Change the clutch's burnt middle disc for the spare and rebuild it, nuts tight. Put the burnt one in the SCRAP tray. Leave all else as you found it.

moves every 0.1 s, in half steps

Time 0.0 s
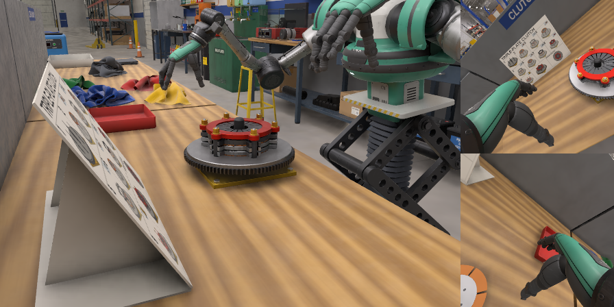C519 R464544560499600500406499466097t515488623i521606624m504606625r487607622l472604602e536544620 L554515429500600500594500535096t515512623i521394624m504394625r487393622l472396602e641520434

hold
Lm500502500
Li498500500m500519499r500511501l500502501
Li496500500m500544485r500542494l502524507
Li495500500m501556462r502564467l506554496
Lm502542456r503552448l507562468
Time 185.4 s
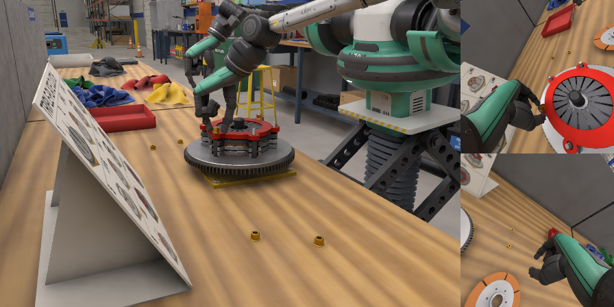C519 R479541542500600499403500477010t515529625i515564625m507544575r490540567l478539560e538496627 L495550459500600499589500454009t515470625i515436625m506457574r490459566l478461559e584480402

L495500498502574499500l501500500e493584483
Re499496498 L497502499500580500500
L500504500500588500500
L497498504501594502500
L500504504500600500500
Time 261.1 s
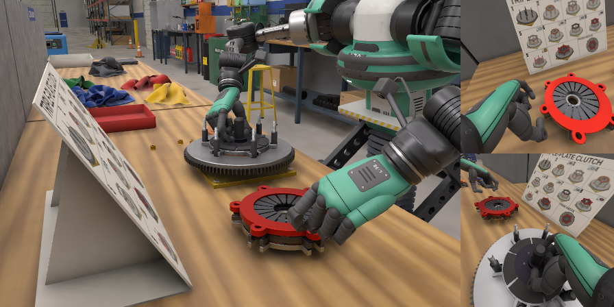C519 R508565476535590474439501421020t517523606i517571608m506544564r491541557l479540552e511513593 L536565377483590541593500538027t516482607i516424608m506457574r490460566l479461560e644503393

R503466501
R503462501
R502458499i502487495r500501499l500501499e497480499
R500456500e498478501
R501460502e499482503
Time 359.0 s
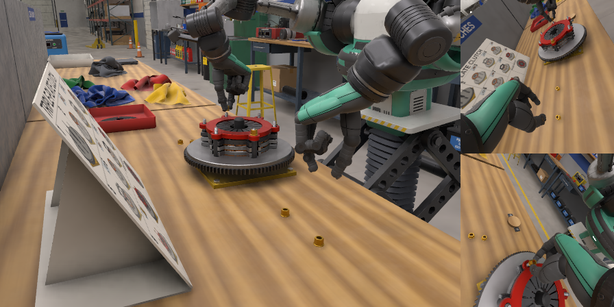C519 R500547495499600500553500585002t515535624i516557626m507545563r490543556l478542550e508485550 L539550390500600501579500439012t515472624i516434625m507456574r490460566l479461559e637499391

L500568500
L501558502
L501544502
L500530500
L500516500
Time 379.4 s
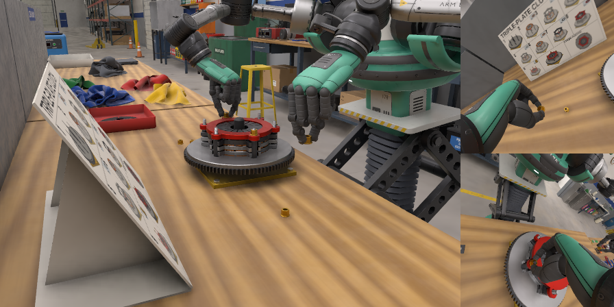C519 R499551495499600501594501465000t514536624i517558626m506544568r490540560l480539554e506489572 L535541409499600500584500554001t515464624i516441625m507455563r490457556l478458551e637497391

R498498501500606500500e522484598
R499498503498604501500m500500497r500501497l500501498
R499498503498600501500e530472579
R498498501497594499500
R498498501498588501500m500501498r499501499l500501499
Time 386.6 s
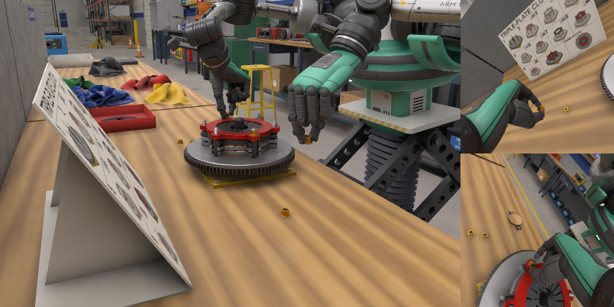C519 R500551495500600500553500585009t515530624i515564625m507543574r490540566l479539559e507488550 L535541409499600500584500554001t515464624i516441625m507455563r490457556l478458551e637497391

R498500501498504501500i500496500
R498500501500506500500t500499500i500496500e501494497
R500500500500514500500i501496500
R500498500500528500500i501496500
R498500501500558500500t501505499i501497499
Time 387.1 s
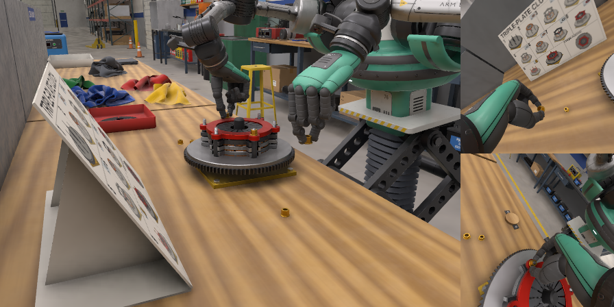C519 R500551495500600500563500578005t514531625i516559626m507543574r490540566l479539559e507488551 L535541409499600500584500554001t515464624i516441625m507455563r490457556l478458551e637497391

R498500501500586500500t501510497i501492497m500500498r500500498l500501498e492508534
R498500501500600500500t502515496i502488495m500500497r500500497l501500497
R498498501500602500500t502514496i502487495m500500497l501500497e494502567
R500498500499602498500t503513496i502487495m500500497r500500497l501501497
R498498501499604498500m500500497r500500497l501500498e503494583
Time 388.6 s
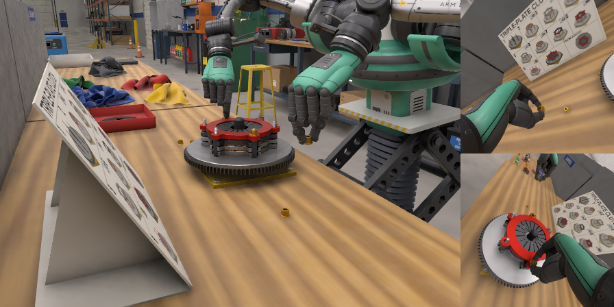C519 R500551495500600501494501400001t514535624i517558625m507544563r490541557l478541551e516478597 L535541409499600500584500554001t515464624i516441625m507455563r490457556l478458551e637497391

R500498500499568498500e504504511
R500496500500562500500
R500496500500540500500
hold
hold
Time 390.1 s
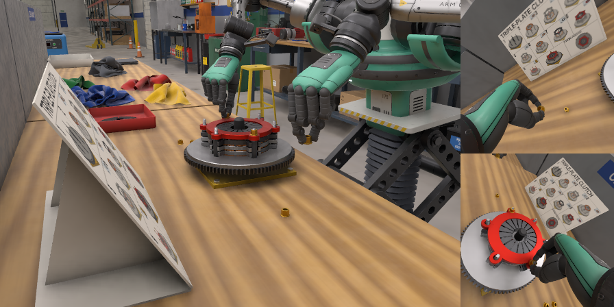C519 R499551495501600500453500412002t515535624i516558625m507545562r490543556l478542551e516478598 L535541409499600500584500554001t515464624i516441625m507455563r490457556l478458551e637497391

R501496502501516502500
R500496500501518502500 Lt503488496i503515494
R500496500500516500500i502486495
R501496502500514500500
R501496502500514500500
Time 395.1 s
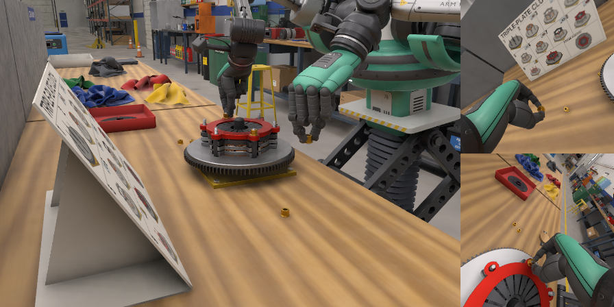C519 R500551496500600501469500595000t513538623i516557625m507545562r490543556l478542551e512472548 L535541409499600500584501554001t515465624i516442625m507455563r490457556l478458551e637497391

hold
hold
hold
Rt507509497i502489496
Rt503504499i501495499
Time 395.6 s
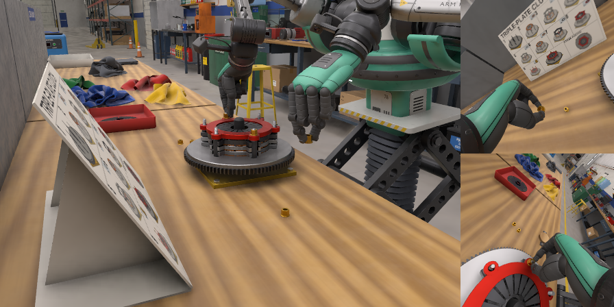C519 R501551496500600501469499595000t514538623i516557625m507545562r490543556l478542551e512472548 L535541409499600500584501554001t515465624i516442625m507455563r490457556l478458551e637497391

Rt500499500i500501500
hold
Rt500498500i499501500
Rt501498500i500502500
Rt501495500i500504500m500500501
Rt502493500i500506499m500500502r500500503l500499501
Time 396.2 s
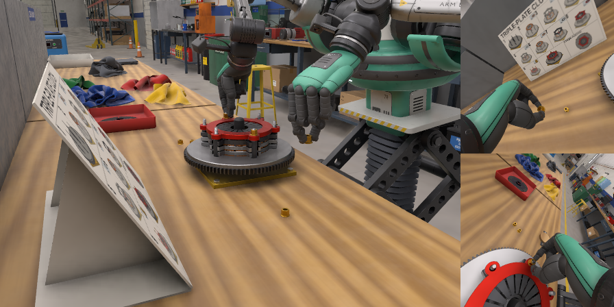C519 R500551495500600501469500595004t513534624i516561625m507545563r490543556l478542551e512472548 L535541409499600500584500554001t515465624i516442625m507455563r490457556l478458551e637497391

Ri499505500m500499507r500499504l501498505
R501500502t501497501m500497506r500498507l500498504
Rm499499507l501498506
Rm499500505r500500503
Rr500500502l501500504
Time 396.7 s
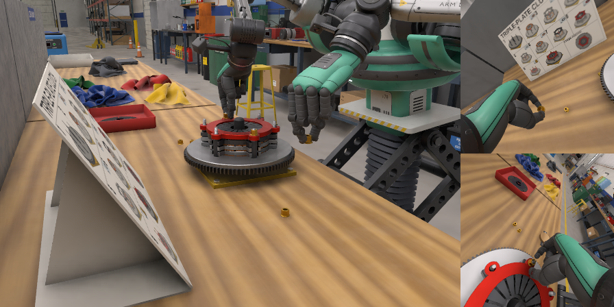C519 R500551495500600501469500595011t515528625i515566626m506543571r490541563l479539557e512472548 L535541409499600500584500554001t515465624i516442625m507455563r490457556l478458551e637497391

Rm500500502r500500502l500500502
R500498500m500501502
R497484499498500501500r500499501e505486502
R496466500498498501500r500499501e515464503
R488454507498480501500e517456518
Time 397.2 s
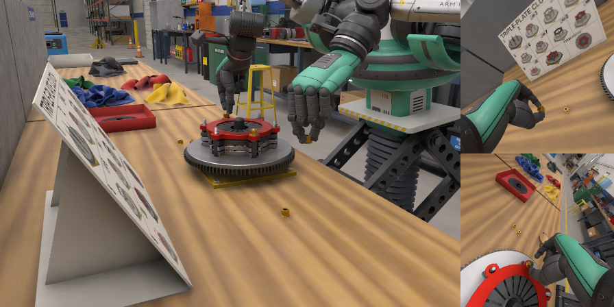C519 R499546496500600500467500594012t515529625i515566626m506544574r490540566l479539559e513469549 L535541409499600500584500554001t515465624i516442625m507455563r490457556l478458551e637497391

R481454515500456500500e512460539 L501500502500498500500
R471470525500434500500e506470561 L497500524499488498500
R464488529500420500500e497488582 L494498551499472498500
R461498533500412500500e494502597 L491500578499458498500
R459498534498410501500e502506606 L489500595499448498500
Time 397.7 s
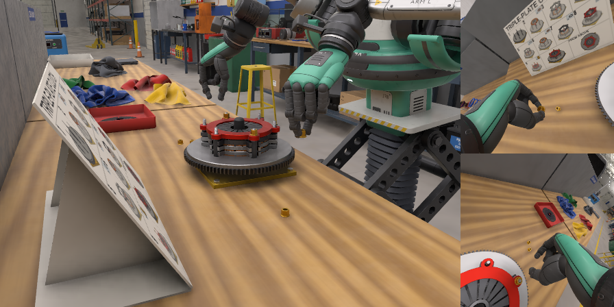C519 R491541502501600500415500553012t515529625i515566626m506544574r490540566l479539559e514463566 L534541421499600500569500572001t515465624i516442625m507455563r490457556l478458551e626494390

R459498534498412501500e508512614 L487502605501442497500
R461500533498412501500e515522618 L487502610501440497500
R463500532498412501500e519538622 L487500610499440498500e333454558
R463500532498412501500e521566621 L487500610499440498500e347440580
R461500533498412501500e528576613 L489500604499440498500e370432595
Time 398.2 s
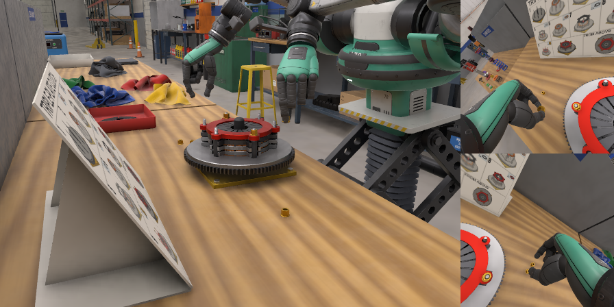C519 R481541510501600501403501474012t515529625i515566626m506544574r490540566l479539559e518472596 L530541449499600500522500598001t515465624i516442625m507455563r490457556l478458551e585483401

R458500535496412502500e535564593 L488500598499442498500e395432604
R461500533496416500500e532546567 L490500585501452497500e424442599
R465498528497422499500 L493498570502460499500e450454583
R466498526498426501500 L494502556502466499500e462470571
R464498527498426501500e500540512 L495510544502474499500e473476558
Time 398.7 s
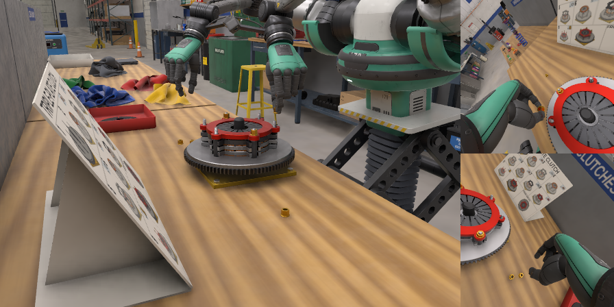C519 R471541518500600501446501416012t515529625i515566626m506544574r490540566l479539559e524483612 L528542469500600499483501599001t515465624i516442625m507455563r490457556l478458551e566469425

R464504527498428501500e489548501 L494516535502480499500e479484548
R471530525498436501500 L496520523500488500500e488488532
R478554519498448501500 L499522510500494500500e493494520
R489568509498470501500 L501516502
R496570502500488500500
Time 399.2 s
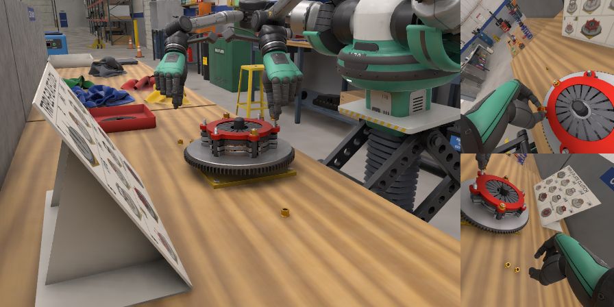C519 R465553522501600500487500401012t515529625i515566626m506544574r490540566l479539559e520493610 L527547473500600499475501597001t515465624i516442625m507455563r490457556l478458551e562467433

R501562502 Li502512496
R501552502
R500540500
R500530500
R500514500
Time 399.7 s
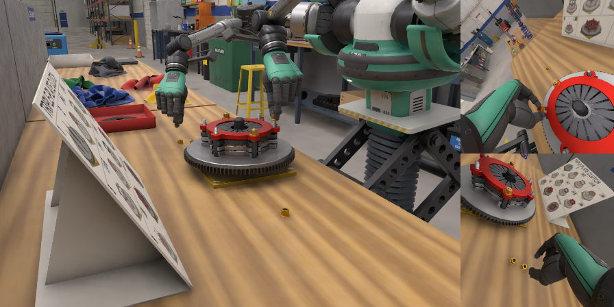C519 R465564523501600500488500401012t515529625i515566626m506544574r490540566l479539559e519497608 L528547473500600500475500597001t515464624i516441625m507455563r490457556l478458551e562467433

R502504499
hold
hold
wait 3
R498500501
hold
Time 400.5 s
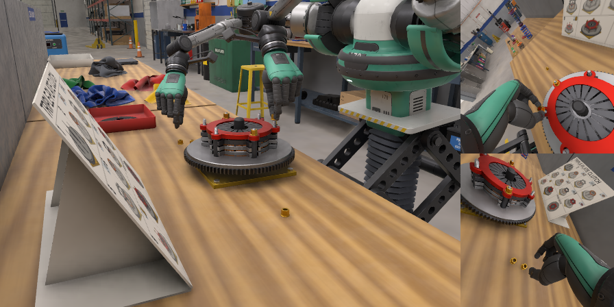C519 R465565523500600500488500401012t515529625i515566626m506544574r490540566l479539559e519497608 L528547473500600500475500597001t515464624i516441625m507455563r490457556l478458551e562467433

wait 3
L501500502
L502502504500504500500
L501506502500512500500
L500508500500518500500
L500508500500518500500
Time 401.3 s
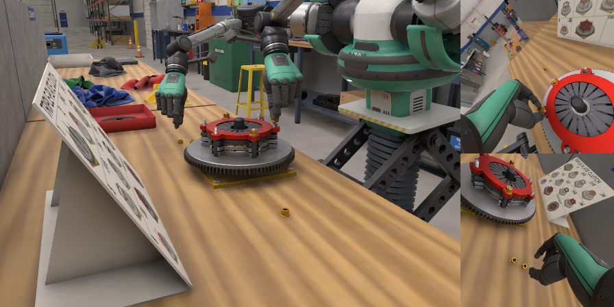C519 R465565523501600500488500401012t515529625i515566626m506544574r490540566l479539559e519497608 L528548474500600500483500599001t515464624i516441625m507455563r490457556l478458551e562467433

L500508500501518502500
L500508500500518500500
L502506499500520500500
L500506500500520500500
L500506500500514500500
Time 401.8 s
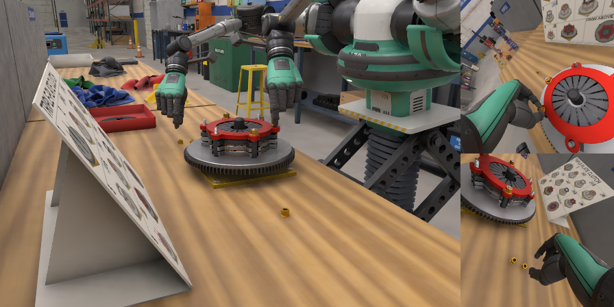C519 R465565523501600500488500401012t515529625i515566626m506544574r490540566l479539559e519497608 L528550474500600500500500600001t515464624i516441625m507455563r490457556l478458551e563467432

hold
hold
R500524500e498500496 L500500500500508500500
R500546500e497506495 L501500497500518500500
R500550500e492514490 L501500497503534501500
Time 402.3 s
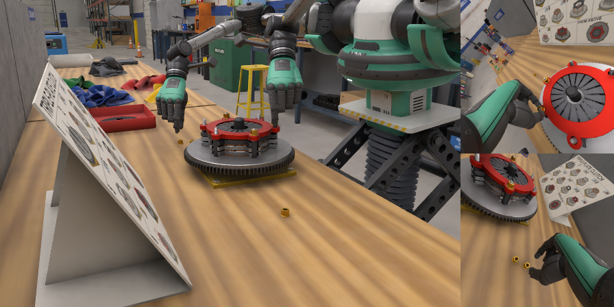C519 R465569523500600500488500401012t515529625i515566626m506544574r490540566l479539559e518498607 L528550474500600500509500600001t515464624i516441625m507455563r490457556l478458551e563466431

R502544499e493512492 L501500497503552501500
R502532499 L503500496500576500500e534484463
R500520500 L502500495500596500500
R501510502 L502500495501604502500e564490433
L503500494501604502500
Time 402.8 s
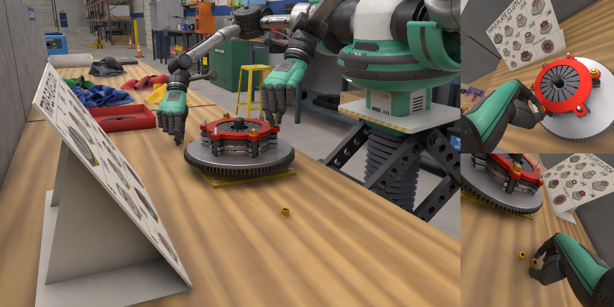C519 R465577523501600500488500401012t515529625i515566625m506544574r490540566l479539559e517500606 L528550473500600500573500569002t516465624i516442625m507455563r490457556l478458551e574463419

R501500497 L504500495501600502500e579510424
L503500496503594501500t498486495
L503500496503588501500e578524439
L504498498503584501500e572534444
L502498499501580502500t497488496i503514494e558544452
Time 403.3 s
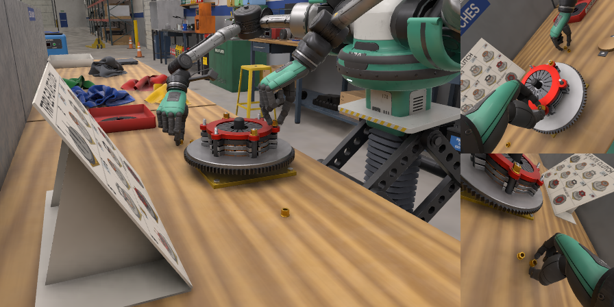C519 R465577523501600500488500401012t515529625i515566625m506544574r490540566l479539559e517500606 L528550472500600500600500491000t517463624i515440626m507455563r490457556l478458551e593468402

L501500497501574502500e543548462
L501500497503570501500
L499498498503568501500t499490497e516526487
Ri500499500 L499498498501568502500e506540485
L499498498501570502500
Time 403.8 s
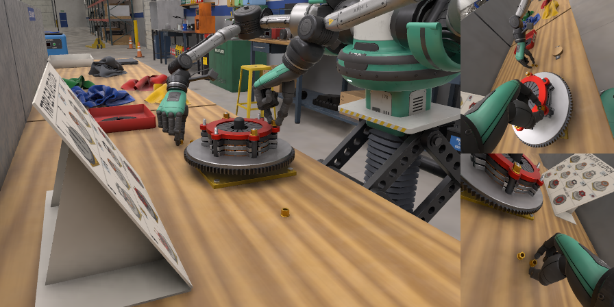C519 R465577523501600500488500401012t515529625i515566625m506544574r490540566l479539559e517500606 L527551472500600499573500431000t515462624i517440625m507455563r490457556l478458551e600478396

L499498498502574499500
L498498501502580499500
L498500501502588499500
L498500501502594499500e438532520
L499500503499598498500
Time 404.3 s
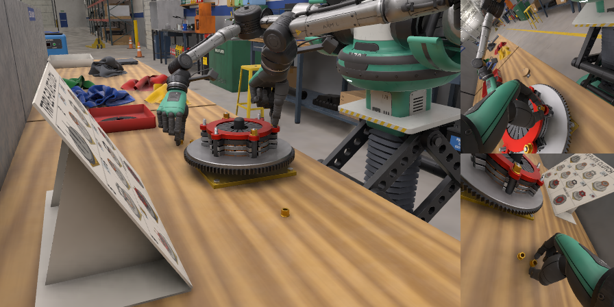C519 R465577522500600500488500401011t515529625i515565625m506544574r490540566l479539559e517500606 L527551473499600500505500400000t514462624i517440625m507455563r490457556l478458551e590489397

L500500504499602498500e418514545
L500500504501606497500t502490497i502516495
L500500504500608500500e419510561
L502500504500608500500
Ri500501500 L501500502500608500500t502488496i501514495e433488569
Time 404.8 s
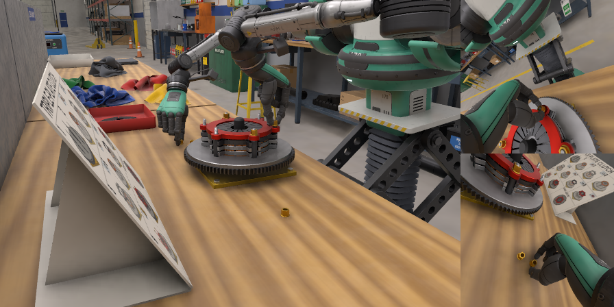C519 R465577522501600500488500401011t515529625i515565625m506544574r490540566l479539559e517500606 L527550474499600500420500440001t515464624i517441625m507455563r490457556l478458551e570492411

L501500502497608499500
L501500502498608501500e454486562
L502502499498608501500e464470559
L504500498498602501500e478460547
L502500499498568501500
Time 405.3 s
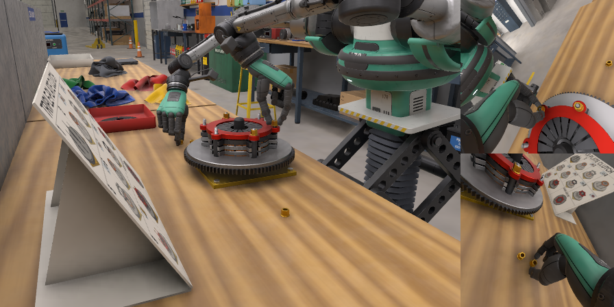C519 R465577523501600500488500401012t515529625i515566625m506544574r490540566l479539559e517500606 L528550474500600500405500532001t515464624i516442625m507455563r490457556l478458551e559486425

L501500497497528499500
L501500497
hold
Rt501503500i500498500 Lt501489496i502510496
Rt500506500i500495500 L501500497500498500500t500496499i500504499
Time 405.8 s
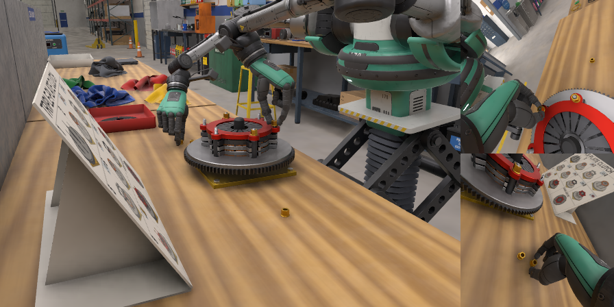C519 R465577523501600500488500401010t515530625i515565625m506544574r490540566l479539559e517500606 L528550474500600499410500544002t515465624i516442625m507455563r490457556l478458551e558485427

R500500500 L499500498500496500500t500501500i500499500
Rt500505500i500495500 L499500498500488500500t500501500
Rt500505500i500495500 L500500500500474500500t501502500i500498500
Rt500505500i501495500 L500500500501442502500t501502500i500498500e512502480
Rt500504499i500496499 L497500499501412502500t501503500i500497500
